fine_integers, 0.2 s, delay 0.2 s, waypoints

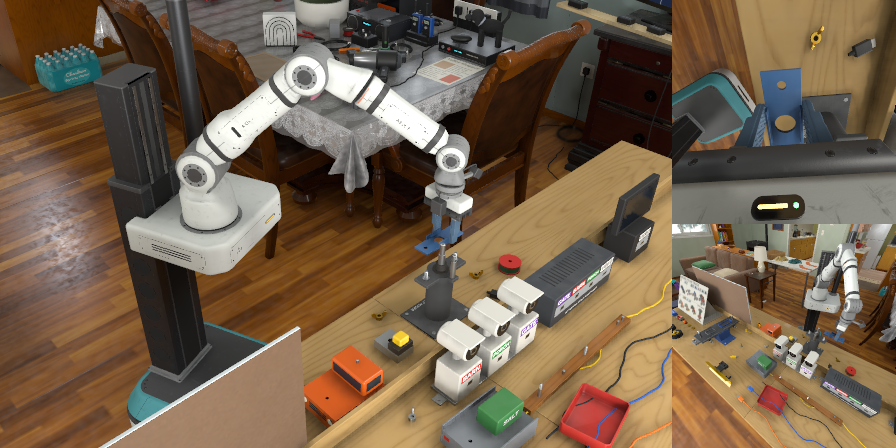R 664 134 141, 0 0 -100, 93 -37 0, 42. Base. Camera 1039 -1200 1127, -37 73 -57, 90 44 -1
66398,13422,14096,-25971,-17640,57,4172,0,0,0

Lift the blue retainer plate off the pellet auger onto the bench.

65642,15504,2158,-25963,-17634,44,3190,-1,0,0
